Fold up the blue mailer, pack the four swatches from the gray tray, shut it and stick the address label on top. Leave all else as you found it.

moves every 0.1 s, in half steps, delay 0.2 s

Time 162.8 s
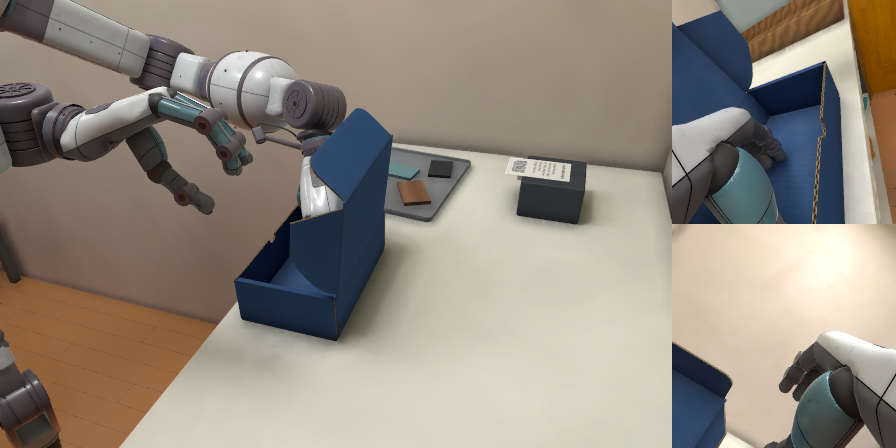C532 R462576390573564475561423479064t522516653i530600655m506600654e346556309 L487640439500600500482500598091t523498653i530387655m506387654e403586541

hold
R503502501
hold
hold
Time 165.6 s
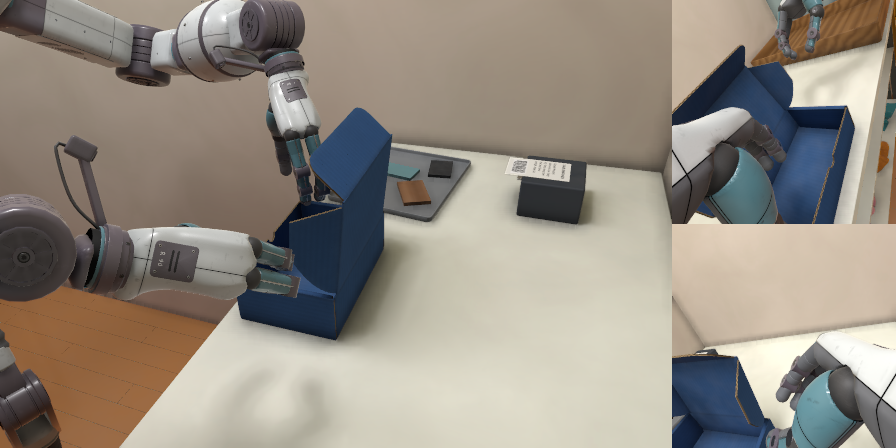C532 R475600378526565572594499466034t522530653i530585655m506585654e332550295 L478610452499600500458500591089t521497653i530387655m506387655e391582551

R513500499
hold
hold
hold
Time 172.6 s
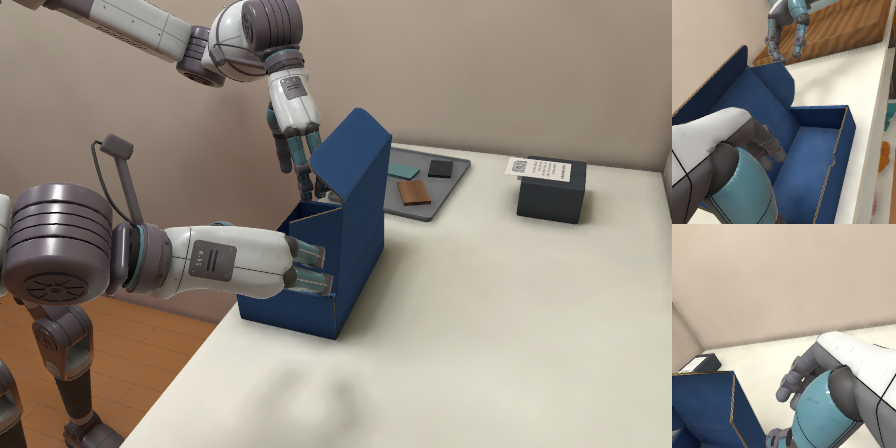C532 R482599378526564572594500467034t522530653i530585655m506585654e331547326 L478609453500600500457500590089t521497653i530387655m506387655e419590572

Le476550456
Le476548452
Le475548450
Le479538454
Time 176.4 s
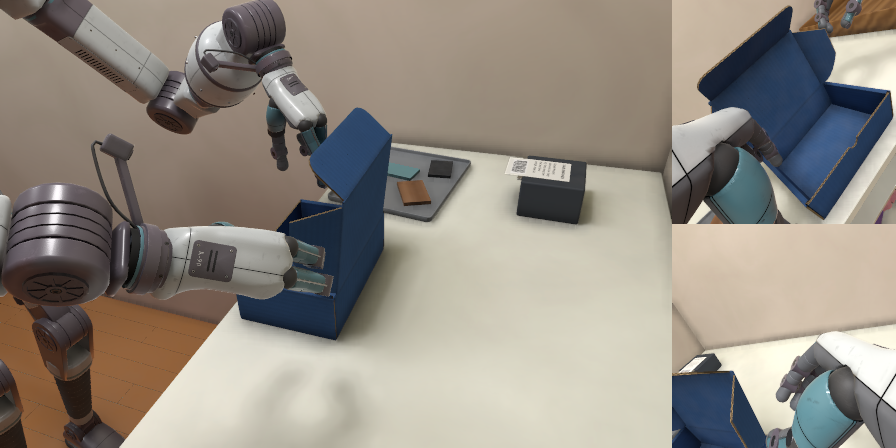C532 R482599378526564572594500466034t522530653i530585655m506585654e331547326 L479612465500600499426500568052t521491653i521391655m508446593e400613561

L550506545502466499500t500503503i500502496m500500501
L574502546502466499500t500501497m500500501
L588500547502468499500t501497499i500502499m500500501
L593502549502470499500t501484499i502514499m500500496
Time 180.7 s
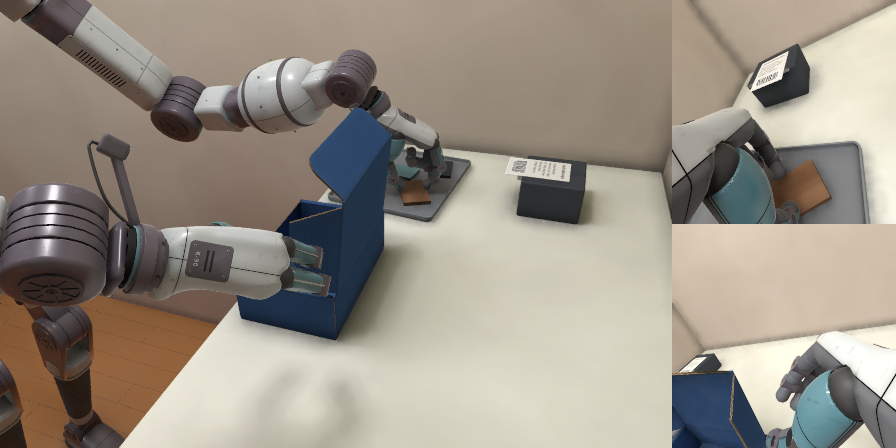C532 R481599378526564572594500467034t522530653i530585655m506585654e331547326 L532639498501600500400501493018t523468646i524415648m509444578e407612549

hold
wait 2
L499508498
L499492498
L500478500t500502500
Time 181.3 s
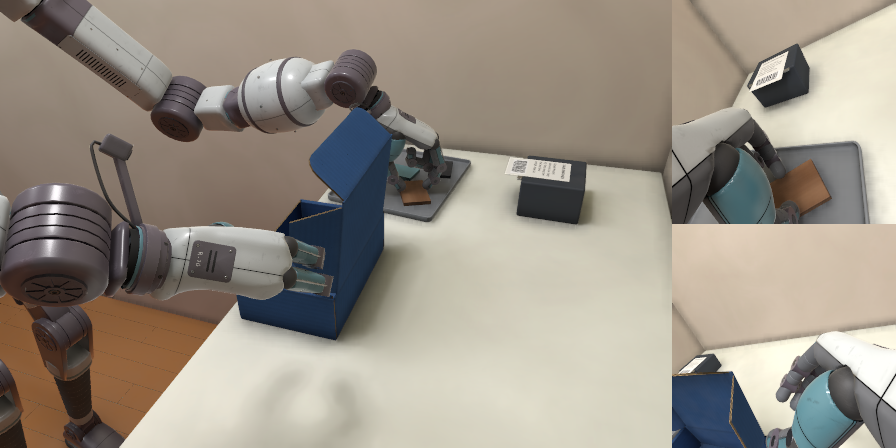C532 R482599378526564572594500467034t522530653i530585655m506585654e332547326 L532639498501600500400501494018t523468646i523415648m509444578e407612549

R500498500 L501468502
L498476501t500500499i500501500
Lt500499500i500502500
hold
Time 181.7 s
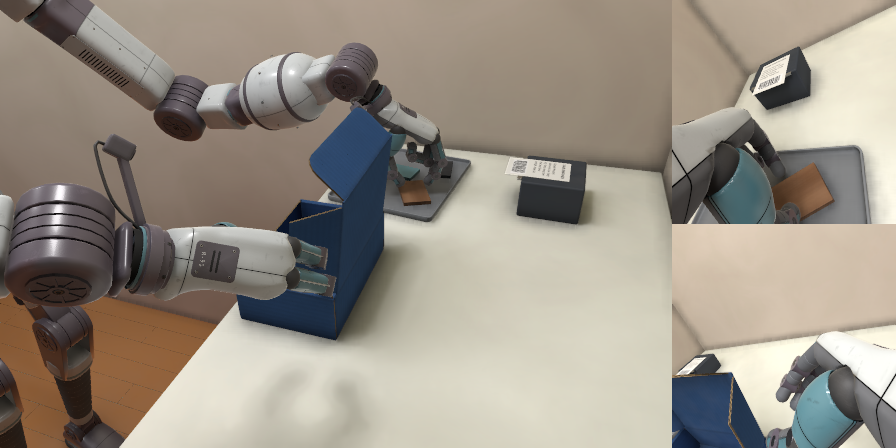C532 R482599378526564572594500467034t522530653i530585655m506585654e332547326 L532636498500600500400500493022t523470646i523412649m509444578e408611549

Lt500499500
Lt500499500
hold
L500500500
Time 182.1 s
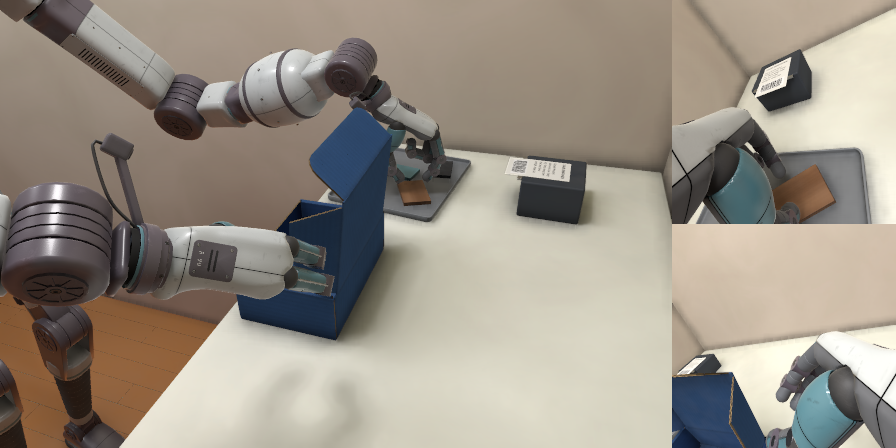C532 R482599378526564572594500466034t522530653i530585655m506585654e331547326 L532635498500600500400500493020t523469646i523414649m509444578e408611549

R496502500
hold
hold
hold
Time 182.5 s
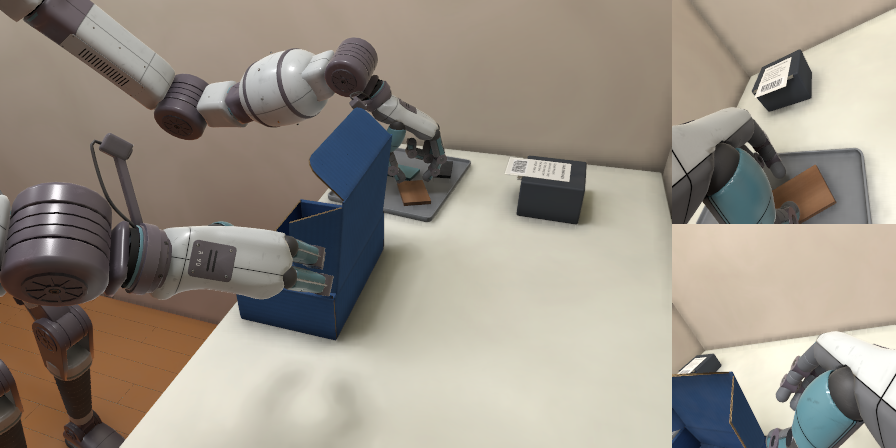C532 R482599378526564572594500466034t522530653i530585655m506585654e331547326 L532634498500600500400500493019t523468646i523414649m509444578e409611549

Lt501503502i500498501m500501501
Lt499516507i499483506m500502506
Lt499536508i499469506m500502510
Lt499537504i499463501m500503510
Lt500523500i500475498m500499508
Lt500513497i500488498m500499505
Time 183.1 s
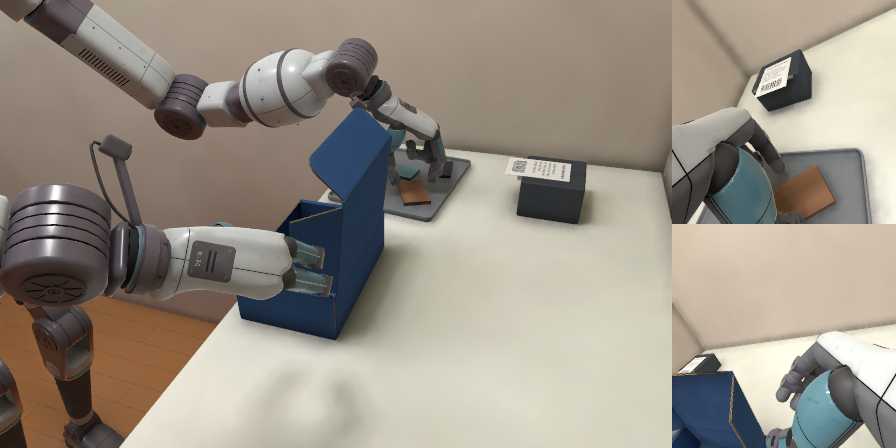C532 R482599378526564572594500466034t522530653i530585655m506585654e331547325 L532634498500600500400500493044t522486654i522397655m509446584e409611549

Li500496499
hold
hold
hold
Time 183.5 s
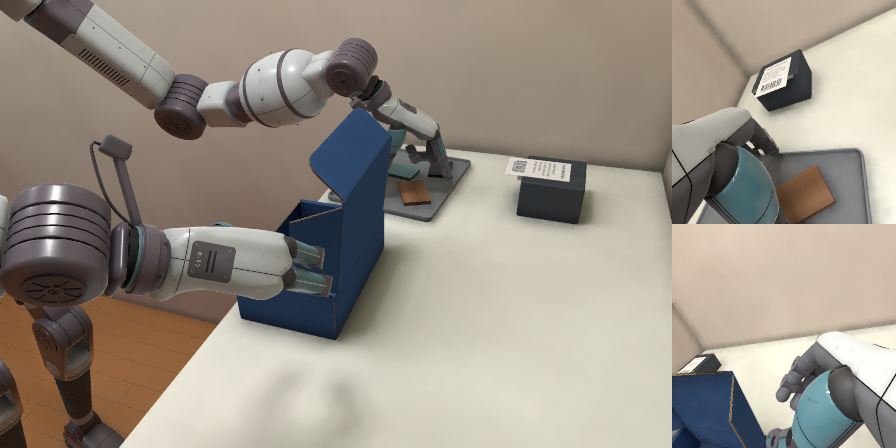C532 R482599378526564572594500467034t522530653i530585655m506585654e331547325 L532635498500600500400500493083t522512652i522371653m509446592e409611549

Li500497499
hold
hold
hold
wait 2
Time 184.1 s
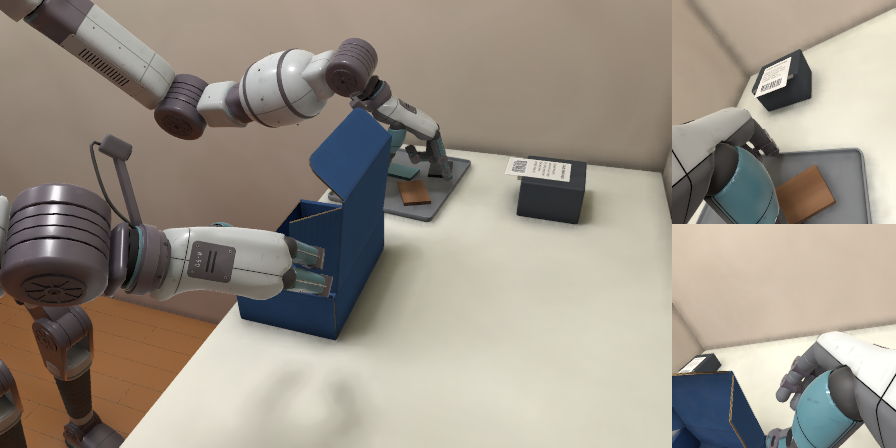C532 R482599378526564572594500467034t522530653i530585655m506585654e331547325 L532635498500600500400500493085t522514652i522371653m509446593e409611549

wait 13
Lt500494502i500502501
Lt500490501i500506501
Lt500488501i500509501
Lt499488500i499510501
Lt499490500i499510500
Lt500489500i500510500
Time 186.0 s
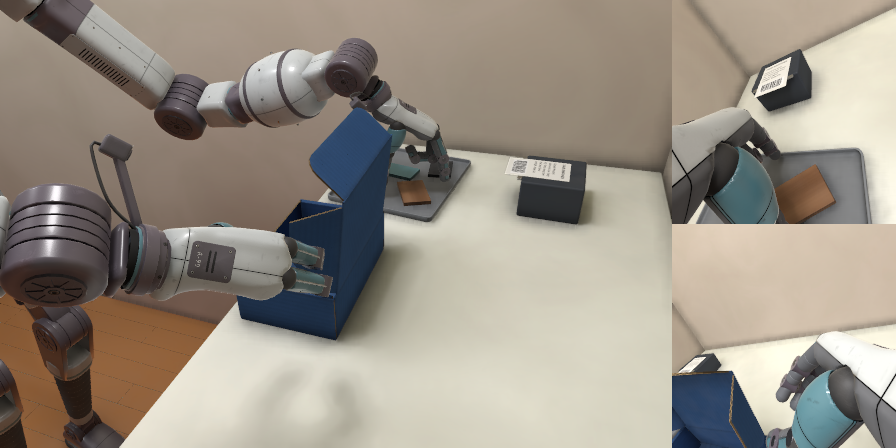C532 R482599378526564572594500467034t522530653i530585655m506585654e331547325 L532635498500600500400500493069t522502653i522380654m509446593e409611549

Lt500495500i500510500
Lt500496500i500504500
Lt499500500
Lt500493500i501507500m500500499
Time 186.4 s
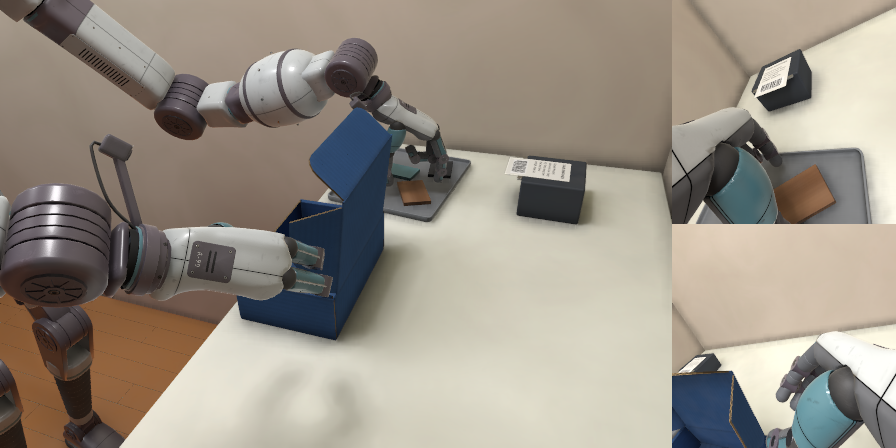C532 R482599378526564572594500467034t522530653i530585655m506585654e331547325 L532635498500600500400500493053t522492653i521391655m509446593e409611549

Lt500500499i500502500m500500501
Lt500497500i500504500m499500500
Lt500502500i500498500m500500501
Li500498500
hold
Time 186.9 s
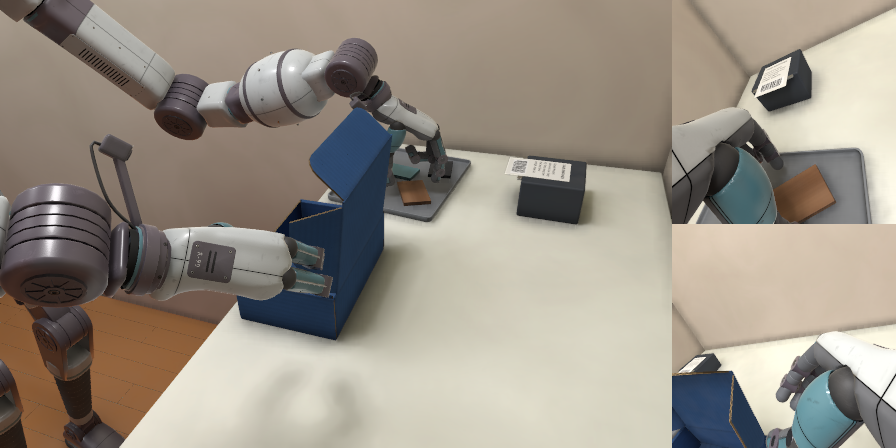C532 R482599378526564572594500467034t522530653i530585655m506585654e331547325 L532635498500600500400500493047t521489653i521396655m508446593e409611549

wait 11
Lt500498499i500502499
Lt500496497
Lt500490499i500508500m500500498
Lt500500499i500502497m499500500
Lt500498500i500502500m499500500
Lt501494501i501506500m500500498
Lt500502500i500498498m501500500
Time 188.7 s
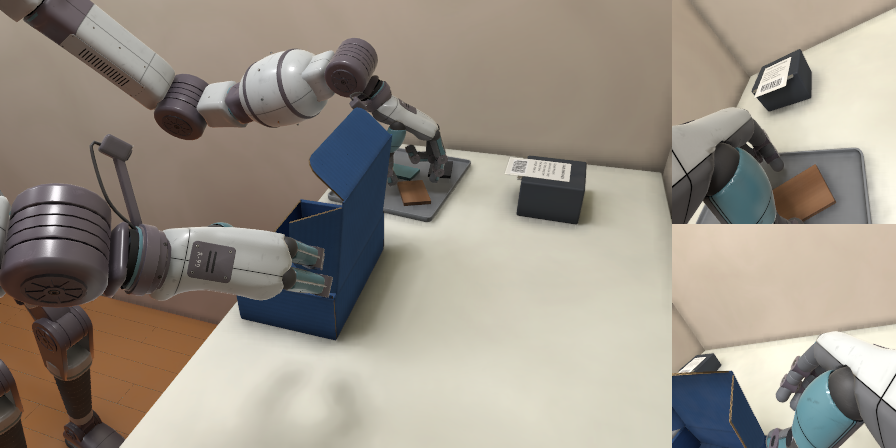C532 R482599378526564572594500467034t522530653i530585655m506585654e331547325 L532635498500600500400500493040t522483652i522401654m508446592e409611549

Lt500501500i500499500
Lt500498501i500502500m500500499
L500502500t500490500i501511500m500501496
L500508500i501510498
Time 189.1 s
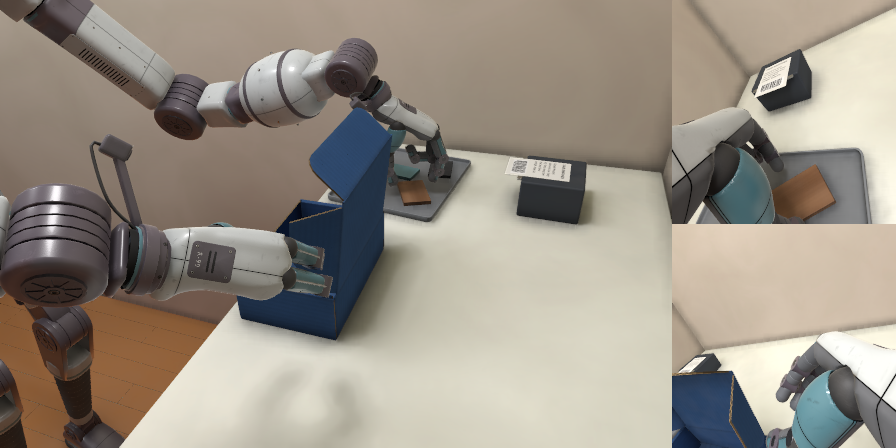C532 R482599378526564572594500467034t522530653i530585655m506585654e331547325 L532635498500600500400500493041t522484652i522400652m509446592e409611549

L500514500500498500500m500500496
L499522498m500500496
L497526499500498500500t500501500i500499501m500500496
L497524499500498500500i500498501m500500496
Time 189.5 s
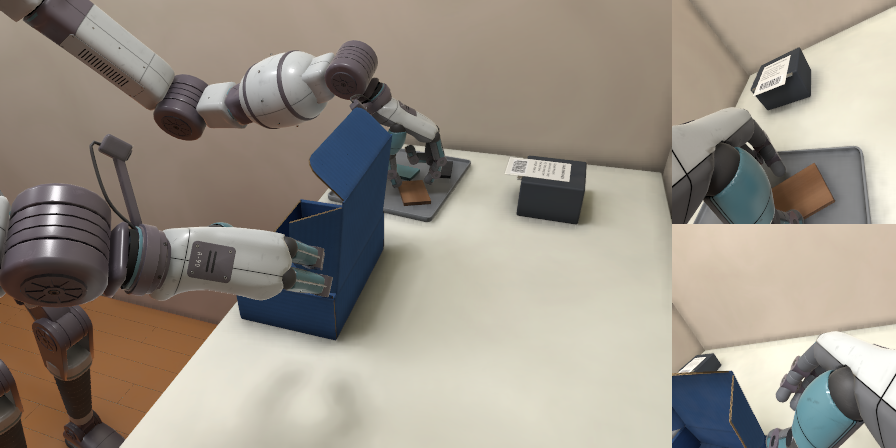C532 R482599378526564572594500466034t522530653i530585655m506585654e331547325 L532636498500600500400500493026t522475652i523410651m509446588e408611549

L500516500t500502500m500500496
L500514500t500505500i499494500
Lt500506500i499493500m500499499
Lt500504500i499494501m500499501
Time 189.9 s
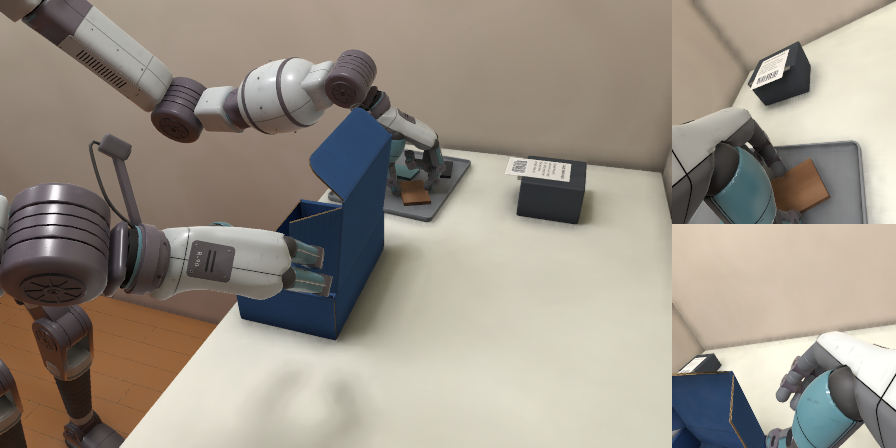C532 R481599378526564572594500467034t522530653i530585655m506585654e331547326 L531640497500600500400500492027t522476652i523410651m509446583e407613548

L500512500t500501500i500497501m500499501
Lt500501500i500499500
Lm500500501
hold
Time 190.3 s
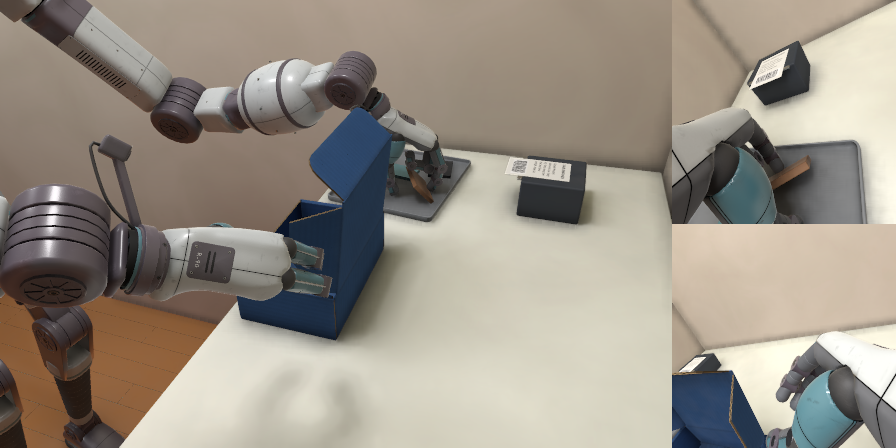C532 R481599378526564572594500466034t522530653i530585655m506585654e331547326 L532640497500600500400500492036t522480652i522404652m509445582e407613548

R503498501 Li500500501m500500502
hold
hold
hold
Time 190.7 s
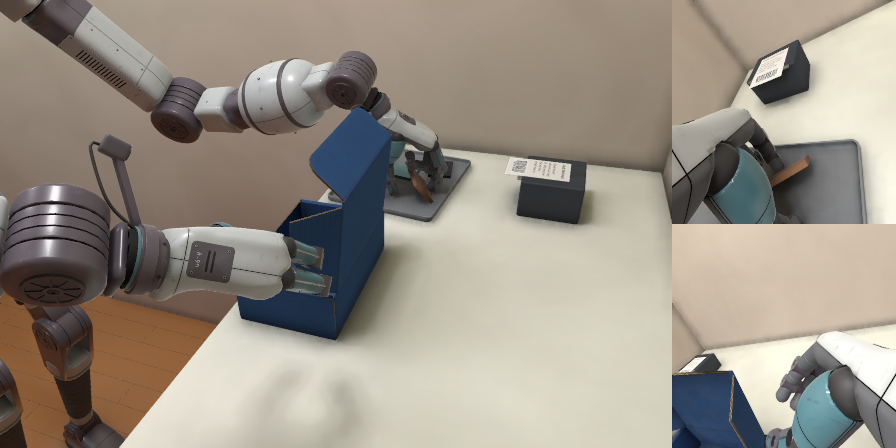C532 R481599378526564572594500466034t522530653i530585655m506585654e331547325 L531640497500600500400500492036t522480652i522403651m509445583e407613548

L499516498t500502501m500500499
L499522498t500501501m500500498
L497528499
L500530500m500500498
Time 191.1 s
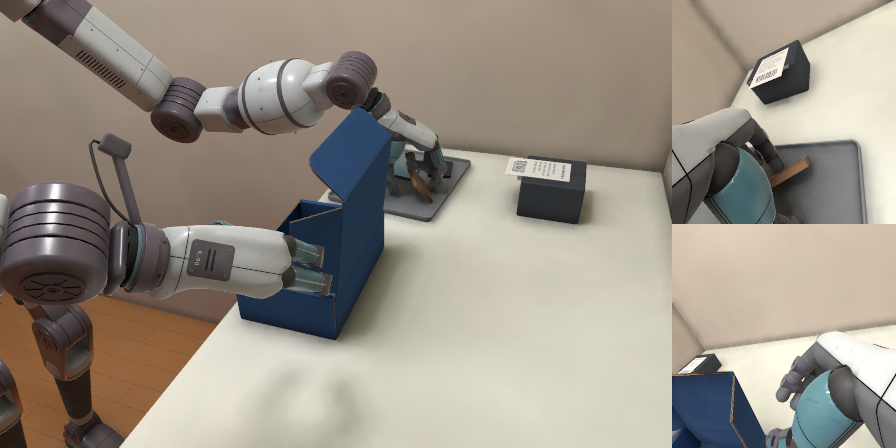C532 R481598378526564572594500467034t522530653i530585655m506585654e331547326 L531640497500600500400500492036t522480652i522403652m509445584e407613548

L500532500
R506502499
R506502499 Lm500500499
hold
hold
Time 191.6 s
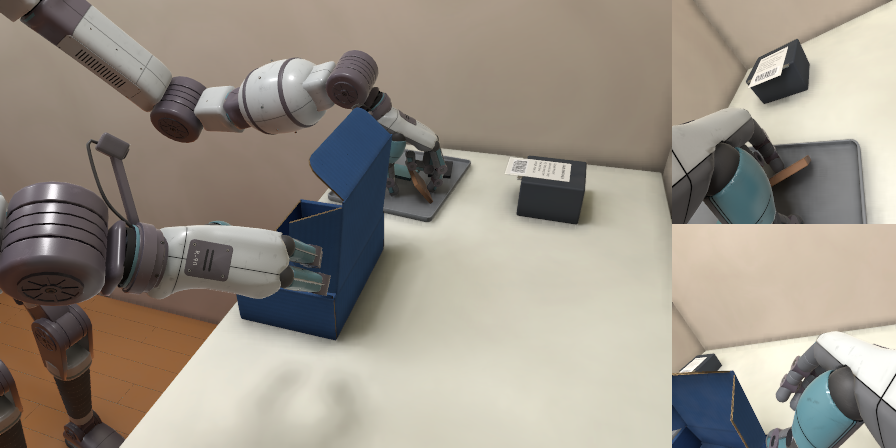C532 R481599378526564572594499467034t522530653i530585655m506585654e331547326 L531640497499600499400499492036t522480652i522403652m509445582e407612548

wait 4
L499530498
L499526498
L497520499
L498512501
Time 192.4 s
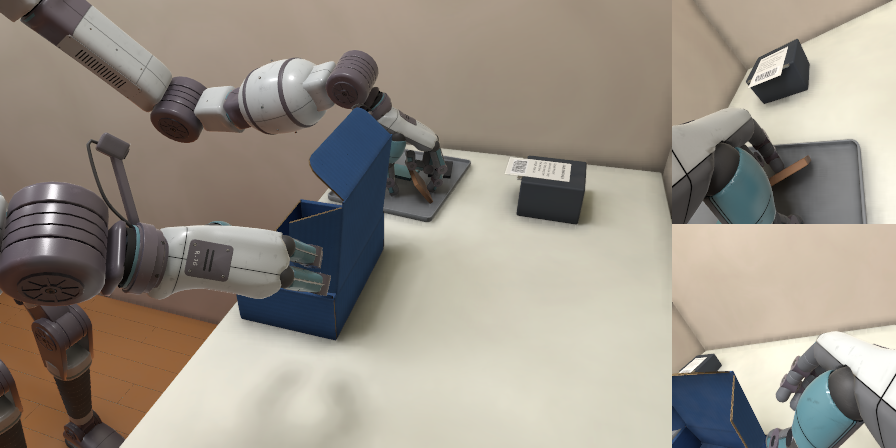C532 R481599378526564572594499466034t522530653i530585655m506585654e331547326 L531640497499600499400499492036t522480652i522403652m509445581e407612548

L500504500
L500496500t500502500
L499490498
L500482500
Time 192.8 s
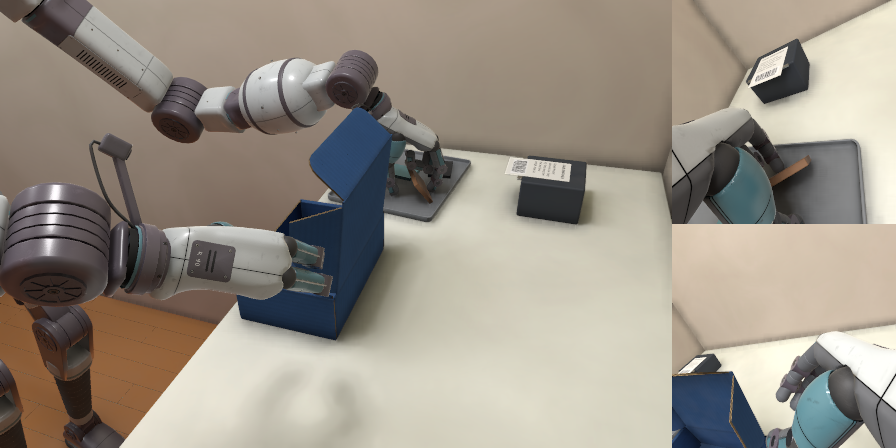C532 R482599378526564572594500466034t522530653i530585655m506585654e331547325 L531640497499600500400499492035t522480652i522403652m509445581e407613548

L500478500
L498478501t500506500i500495498m500501512
L498482501t500503495i500499492
L500490500t500501493m500500510
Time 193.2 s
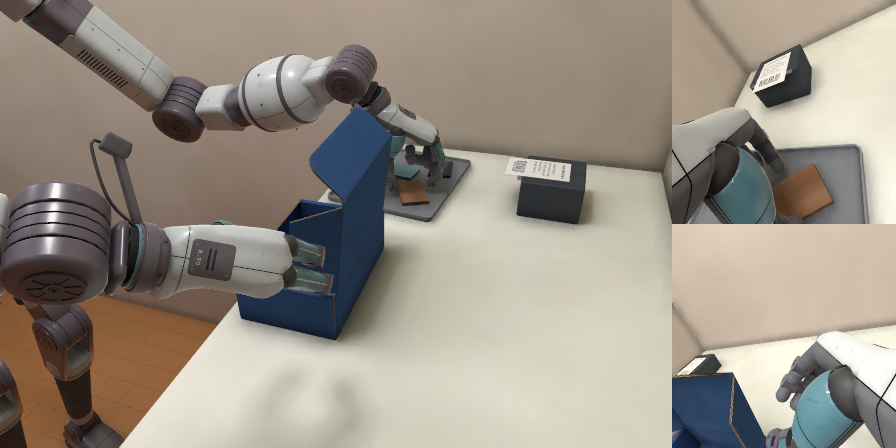C532 R482598378526564572594500467034t522530653i530585655m506585654e331547325 L531637497500600500400500492037t522481652i522403652m509445581e408612548

Lt500499493i501503492
L500502500t501498494i502503492
Lt502495490i502504492
Lt501494490i501504494
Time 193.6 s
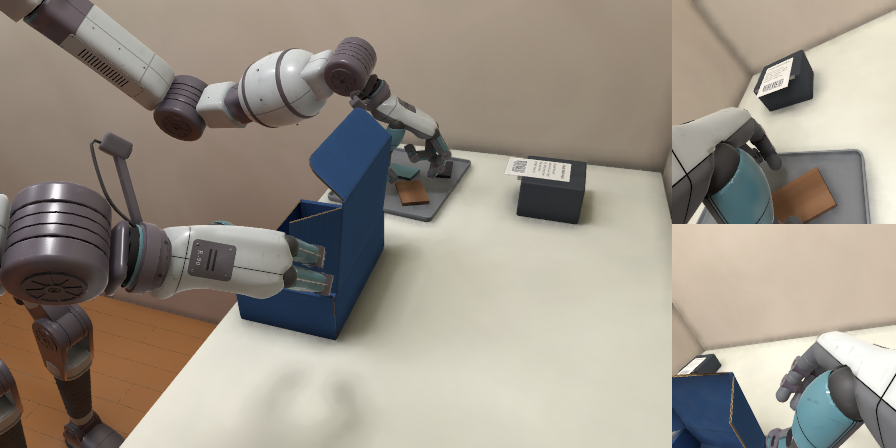C532 R482599378526564572594500467034t522530653i530585655m506585654e331547325 L531634497500600500400500492038t522483646i523403644m509446593e408611548

Lt501495492i501504497
Lt500496496i500504499
L500500500t501497498i501504500
R500504500 Lt500497499i500505500
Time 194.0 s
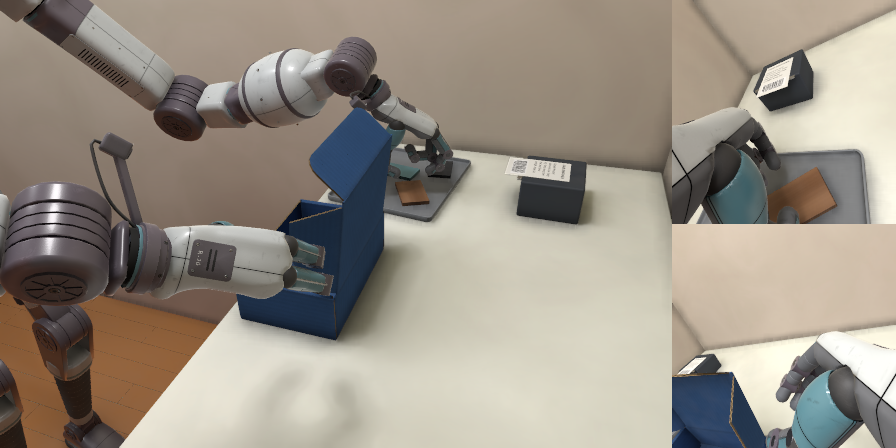C532 R482599378526564572594500467034t522530653i530585655m506585654e331547326 L531634497500600500400500492029t524477635i525409635m509446593e408611548

L500502500i500505500
R498504501 Lt500497500i501505500
Lt500495500i500505500
Li501505500
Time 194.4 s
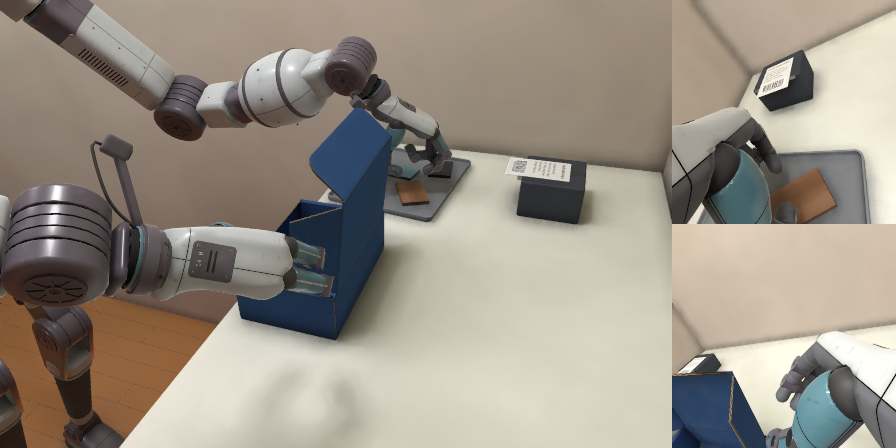C532 R482599378526564572594500467034t522530653i530585655m506585654e331547326 L531634497500600500400500492024t524474633i525413635m509446593e408611548

Lt500496500i500505500
Lt500497500i500505500
Lt500497500i500505500
R500502500 Lt500496500i501505500
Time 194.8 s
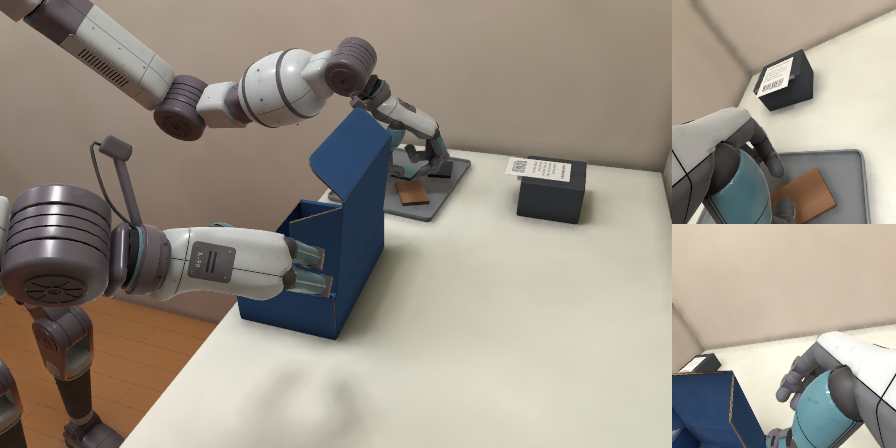C532 R482599378526564572594500466034t522530653i530585655m506585654e331547326 L531634497500600500400500492016t524469633i526420635m509446593e408611548

Lt500496500i501505500
Lt500496500i501505500
Lt500496500i500505500
Lt500496500i500505500
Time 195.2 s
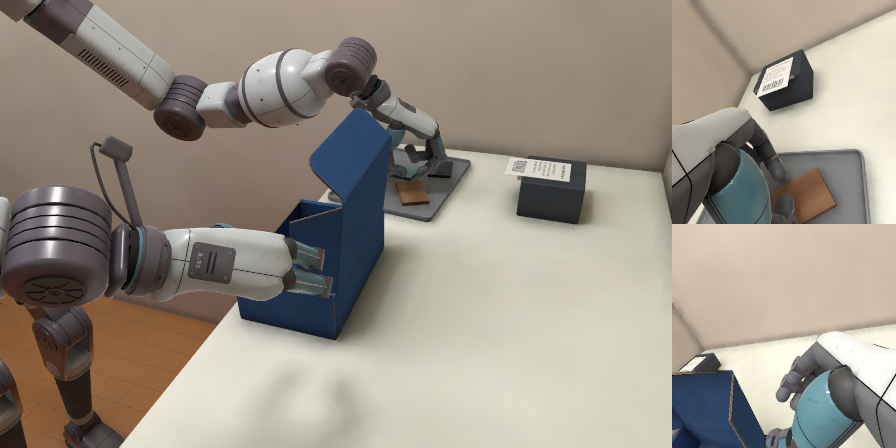C532 R482599378526564572594500467034t522530653i530585655m506585654e331547326 L531634497500600500400500492008t524465633i527426635m509446593e408611548

Lt500496500i500505500
Lt500495500
Lt500495500
Lt500500499i499492500
